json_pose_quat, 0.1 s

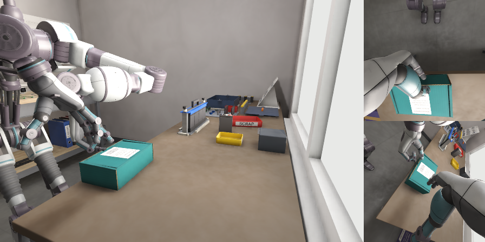R 634 -149 178, 21 -22 -95, -7 97 -24, 119, tips 22 -29 142, 30 145 143, 6 145 144. L 509 68 78, 70 45 -56, 40 41 82, 11, tips 21 -36 153, 23 -80 155, 9 -54 93. Base. Camera 1137 -409 364, -50 83 -26, 86 52 0
{"right": {"position": [0.634, -0.149, 0.178], "rotation": [0.103, -0.046, 0.987, -0.118], "gripper": 0.119, "thumb": [0.022, -0.029, 0.142], "index": [0.030, 0.145, 0.143], "middle": [0.006, 0.145, 0.144]}, "left": {"position": [0.509, 0.068, 0.078], "rotation": [0.251, 0.373, 0.801, 0.395], "gripper": 0.011, "thumb": [0.021, -0.036, 0.153], "index": [0.023, -0.080, 0.155], "middle": [0.009, -0.054, 0.093]}, "base": [0.000, 0.000, 0.000]}

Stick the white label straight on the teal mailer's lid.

{"right": {"position": [0.637, -0.178, 0.192], "rotation": [0.098, -0.028, 0.988, -0.120], "thumb": [0.021, -0.029, 0.142], "index": [0.030, 0.145, 0.144]}, "left": {"position": [0.515, 0.055, 0.076], "index": [0.023, -0.081, 0.154], "middle": [0.009, -0.054, 0.092]}}
